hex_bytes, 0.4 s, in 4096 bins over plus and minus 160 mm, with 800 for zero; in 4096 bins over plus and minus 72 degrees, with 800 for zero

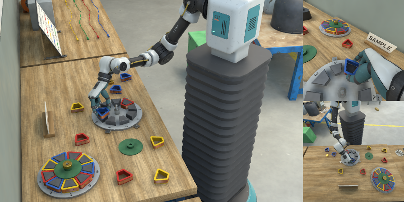R -235 1036 1424, 24 91 -33, -81 0 -59, 31, tips 16 14 125, 14 77 125, 6 45 63, -10 42 56, -22 42 51. Base. Camera 1093, 0 57 82, 100 0 0

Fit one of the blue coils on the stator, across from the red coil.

7D17FB877800800800D5C800800800800800800800800800800800800800800800800800800
